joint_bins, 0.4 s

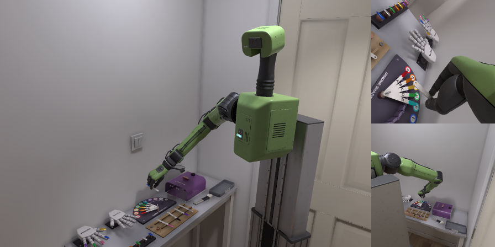R joints -41 62 84 0 35, 306 -542 140, 18 -34 -92, 95 31 7, 0, tips 14 35 124, 16 57 125, 6 44 72, -10 40 63. Torso joints 920. Base. Camera 748 805 902, -41 -87 -26, -91 42 3

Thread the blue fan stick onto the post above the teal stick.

128 128 128 128 128 1 128 128 128 128 128 128 128 128 128 128 128 128 95 128 128 128
